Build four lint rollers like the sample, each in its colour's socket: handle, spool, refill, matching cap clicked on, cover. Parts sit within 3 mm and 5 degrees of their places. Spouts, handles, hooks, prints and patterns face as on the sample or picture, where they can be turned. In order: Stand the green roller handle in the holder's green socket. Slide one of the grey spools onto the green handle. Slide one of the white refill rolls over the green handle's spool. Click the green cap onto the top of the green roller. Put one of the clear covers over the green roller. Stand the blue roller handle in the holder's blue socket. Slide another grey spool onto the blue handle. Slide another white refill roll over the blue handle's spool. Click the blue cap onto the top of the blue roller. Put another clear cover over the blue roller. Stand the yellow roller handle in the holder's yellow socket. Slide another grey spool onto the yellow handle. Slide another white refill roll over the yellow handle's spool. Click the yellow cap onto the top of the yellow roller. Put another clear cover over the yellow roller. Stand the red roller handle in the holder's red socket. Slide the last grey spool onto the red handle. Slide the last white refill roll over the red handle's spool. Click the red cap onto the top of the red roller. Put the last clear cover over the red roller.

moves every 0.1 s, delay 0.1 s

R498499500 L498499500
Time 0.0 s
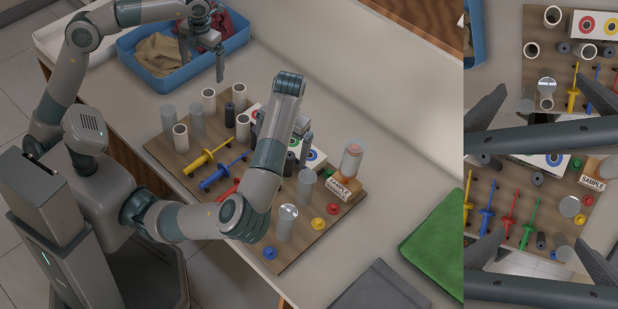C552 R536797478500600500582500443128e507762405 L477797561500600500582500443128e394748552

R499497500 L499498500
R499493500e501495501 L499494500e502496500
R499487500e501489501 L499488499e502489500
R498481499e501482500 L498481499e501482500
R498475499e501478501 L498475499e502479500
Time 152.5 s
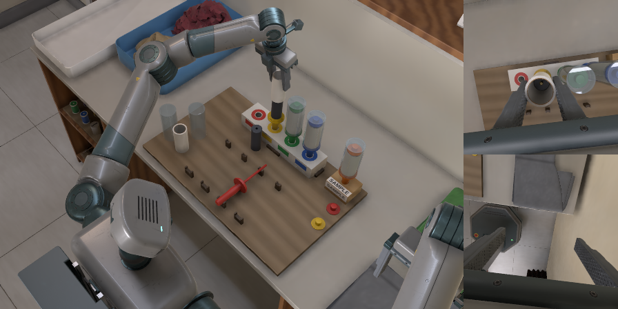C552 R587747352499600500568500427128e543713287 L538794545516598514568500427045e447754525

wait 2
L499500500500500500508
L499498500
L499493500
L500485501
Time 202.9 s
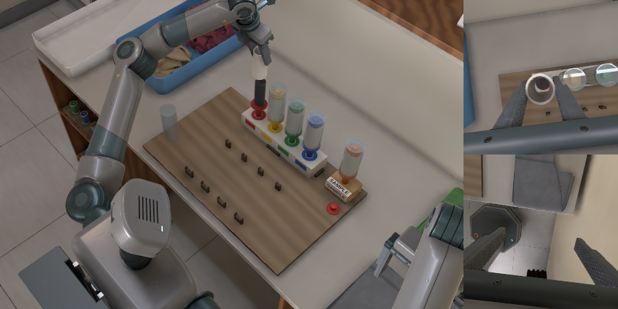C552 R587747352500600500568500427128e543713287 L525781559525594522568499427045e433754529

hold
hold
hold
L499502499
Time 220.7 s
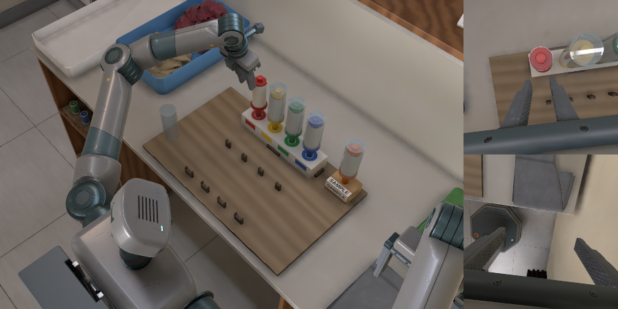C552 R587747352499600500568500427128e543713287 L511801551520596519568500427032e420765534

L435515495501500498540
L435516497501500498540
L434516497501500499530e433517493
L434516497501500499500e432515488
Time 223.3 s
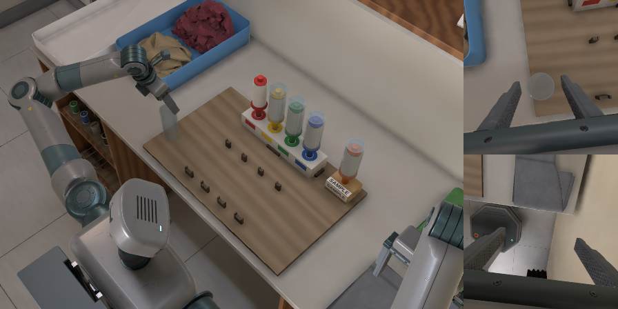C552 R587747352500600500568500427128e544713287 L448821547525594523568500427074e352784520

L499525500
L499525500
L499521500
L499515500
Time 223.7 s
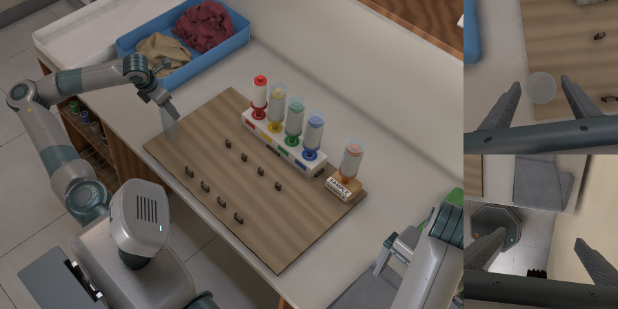C552 R587747353500600500568500427128e544713287 L448829548525594524568500427074e350785519

L500510499
L500505499
hold
hold
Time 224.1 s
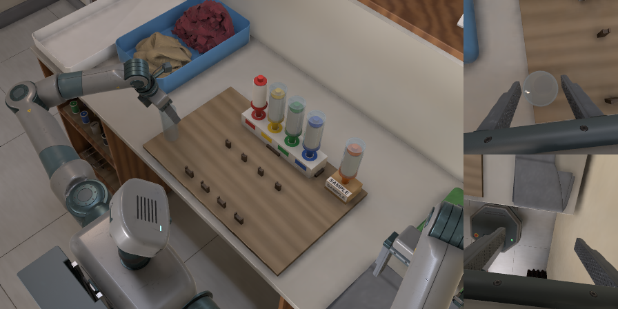C552 R587747353500600500568500427128e544713287 L448833548525594524568500427074e349786518

L499499499500500500481
hold
hold
L500499499
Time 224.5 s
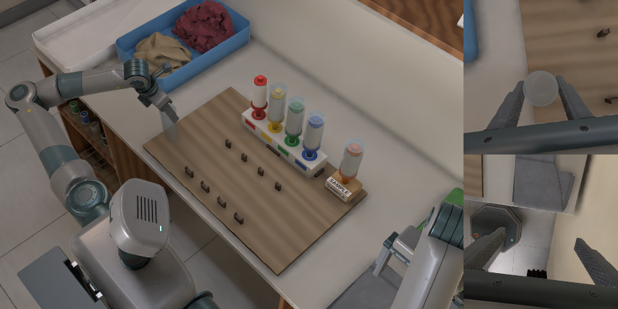C552 R587747353500600500568500427128e544713287 L448833548525594524568500427057e349786518

L500498499
L500492499
L500484499
L504470500
L510459500
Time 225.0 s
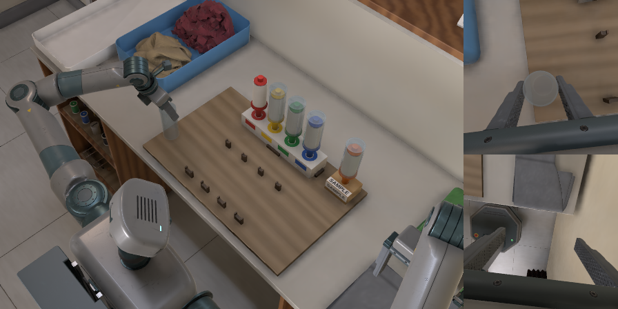C552 R587747353500600500568500427128e544713287 L448830548525594524568500427057e349786518

L521451502
L531450503e540479521
L539452505
L544454505
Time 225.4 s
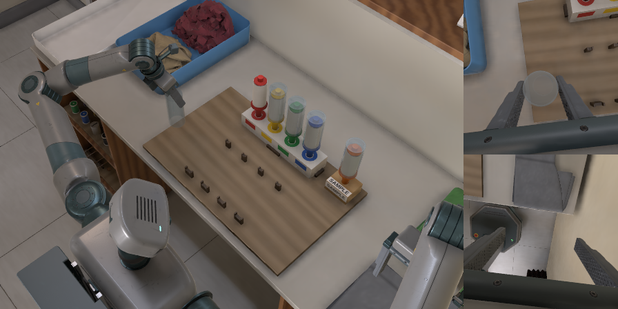C552 R587747353500600500568500427128e544713287 L456813549525594523568500427057e359782524

L547457505
L549459506
L549461506
L549461506
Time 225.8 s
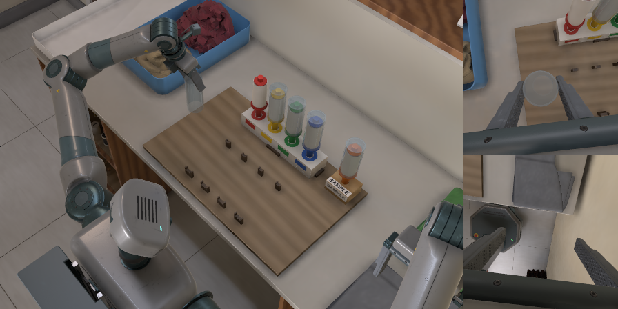C552 R587747353500600500568500427128e544713287 L474798552525594523568500427057e378772531

L549461506
L550461507e555471501
L550461507
L549461506
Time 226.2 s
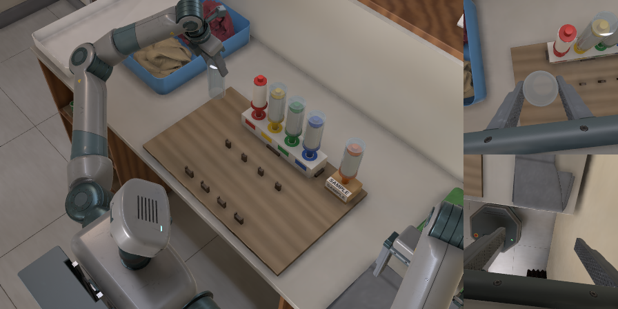C552 R587747353500600500568500427128e543713287 L492784554525594523568500427057e398763534

L549461506
L549462506
L549466506
L547472506
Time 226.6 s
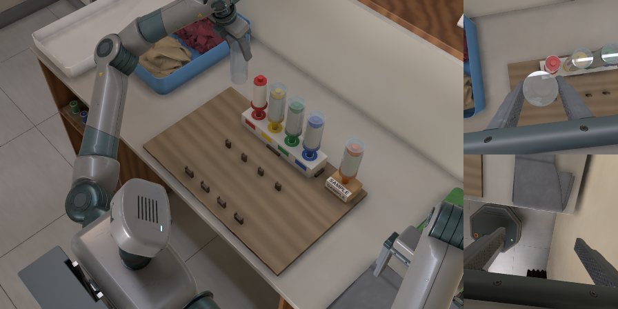C552 R587747352500600500568500427128e543713287 L510771557525594523568500427057e419752531

L539486506
L530499505
L517509504
L506511502
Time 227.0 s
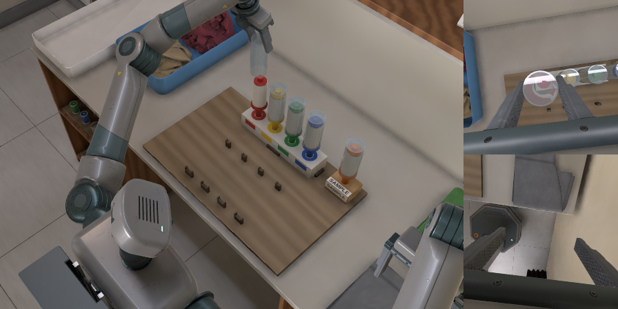C552 R587747352500600500568500427128e543713287 L524767559524594523568500427057e435747526

L500508501
hold
hold
hold
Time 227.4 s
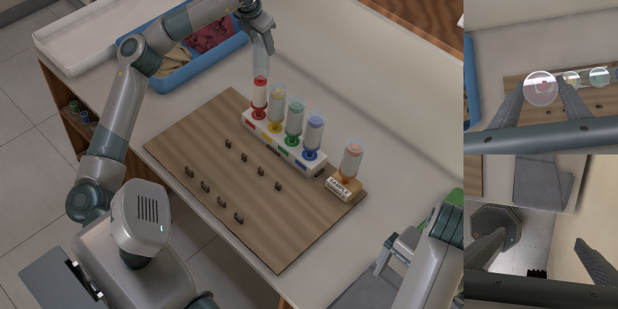C552 R587747352500600500568500427128e543713287 L525770559525594524568500427057e436748526

hold
hold
hold
L497499500
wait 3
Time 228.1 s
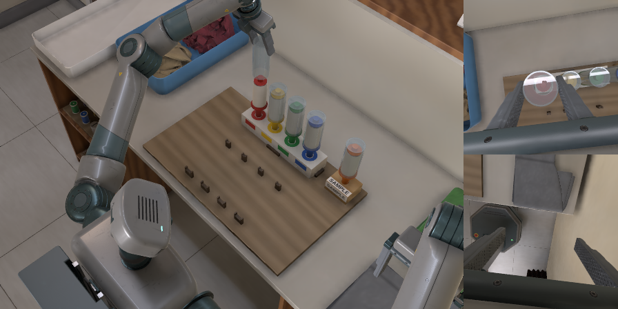C552 R587747352500600500568500427128e543713287 L525770559525594524568500427057e436748526

L499506499
L499514500
L499524500
L499532500
L499543500
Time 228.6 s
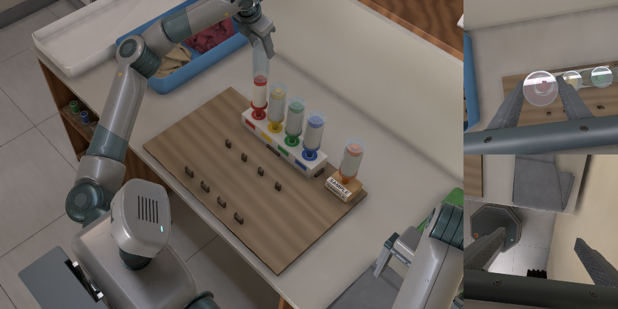C552 R587747352499600500568500427128e543713287 L525774559525594524568500427057e435751528

L498551500
L498553500
L499550499
L499539499
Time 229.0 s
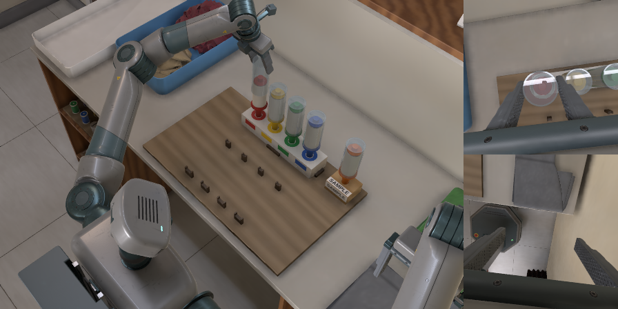C552 R587747352499600500568500427128e543713287 L525791560525594524568501427057e430761532

L499528499
L499517499
L498512499
L499506499
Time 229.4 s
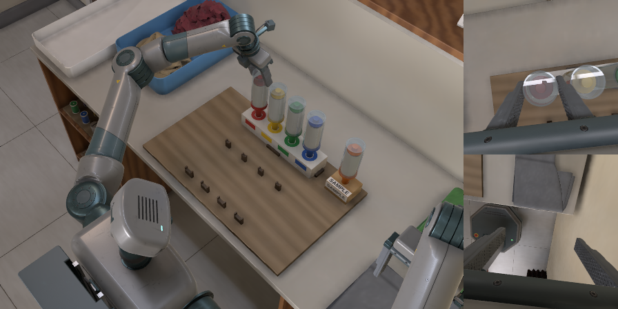C552 R587747352500600500568500427128e543713287 L525804560525594524568500427057e428767534

hold
L499500500
hold
hold
L499499500500500500510
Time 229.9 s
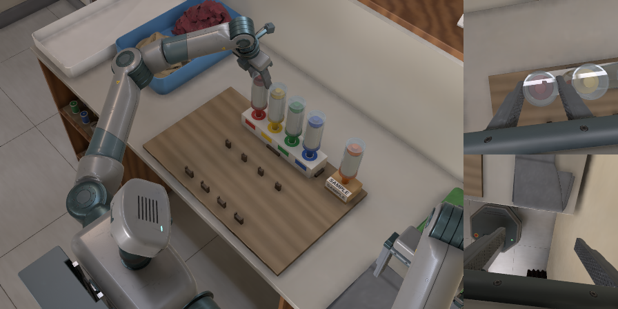C552 R587747352500600500568500427128e543713287 L525805559525594524568500427057e427768534

hold
hold
hold
L497497497
L494495494
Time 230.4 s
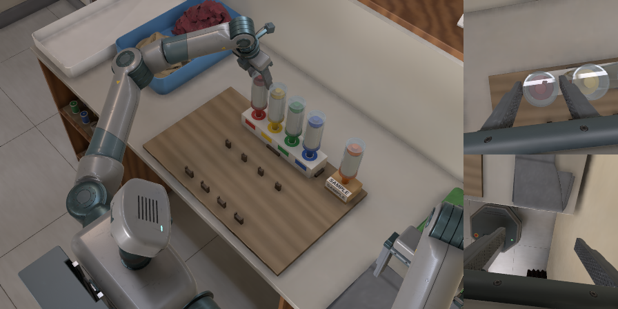C552 R587747352500600500568500427128e543713287 L525805560525594524568500427067e428768534

L487489489
L479483482e483489500
L473476474500500499500e477487500
L470471467501500499500
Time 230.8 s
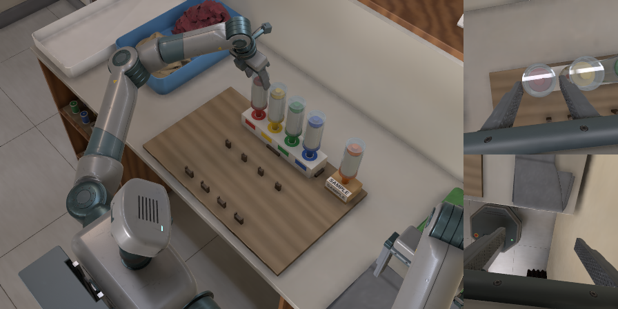C552 R587747352499600500568500427128e543713287 L521802556525594524568500427067e424767534

L474469462502500498500
L480468458503500497500
L488471458503500496500
L493474461502500497500
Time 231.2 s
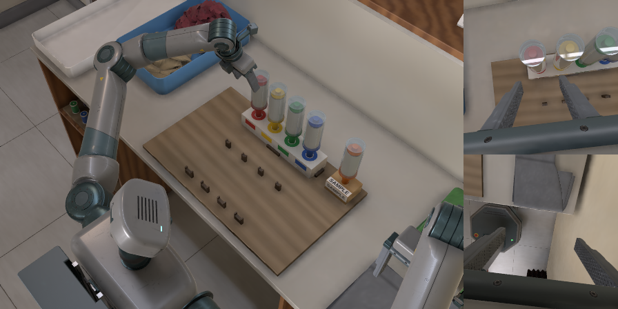C552 R587747352500600500568500427128e543713287 L512792543528592527568501427067e415762534

L496480469501500498533
L498486478
L499493487500501499500
L499496494
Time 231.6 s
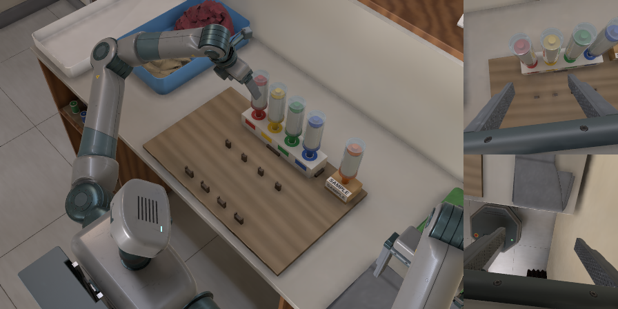C552 R587747352500600500568500427128e543713287 L511784532531591529568500427100e415757533

hold
L498499499500500500500
hold
hold
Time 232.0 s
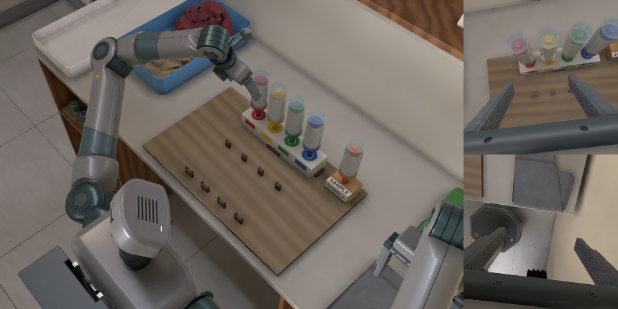C552 R587747352500600500568500427128e543713287 L511784530531590529568500427100e415757533

hold
hold
hold
hold
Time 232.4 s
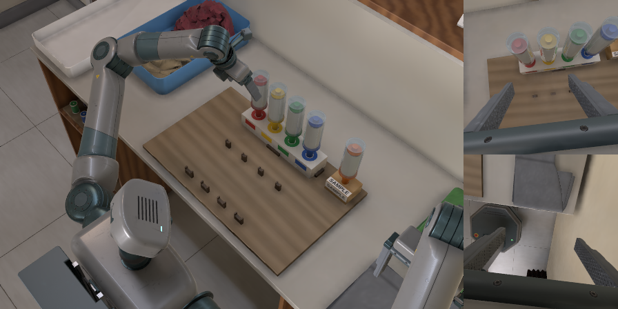C552 R587747352500600500568500427128e543713287 L511784530531591529568500427100e415757532

hold
hold
hold
hold
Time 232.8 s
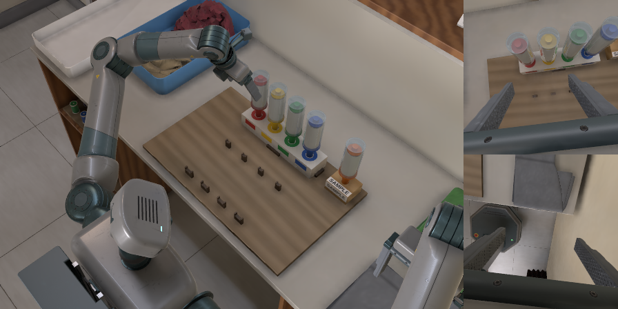C552 R587747352500600500568500427128e543713287 L511784530531591529568500427100e415757532

done
